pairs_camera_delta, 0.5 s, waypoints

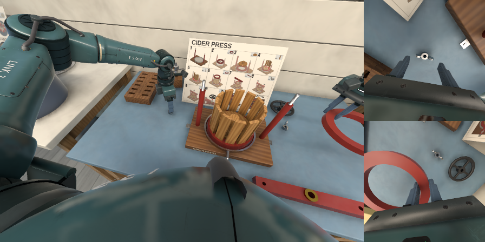R 542 -29 477, -1 63 78, -41 -72 57, 24. L -61 -81 632, 1 63 78, 29 74 -61, 72. Base. Head 14 51. Camera 1220, 0 -63 -77

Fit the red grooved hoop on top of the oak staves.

R: position x=-69 y=-110 z=-81 rotation rx=-0.8 ry=+17.1 rz=+21.3 grip=-24 | L: position x=+0 y=+0 z=+0 | base forward=+0 left=+0 turn_left=+0.0 | head pan=-0.1 tilt=+0.0
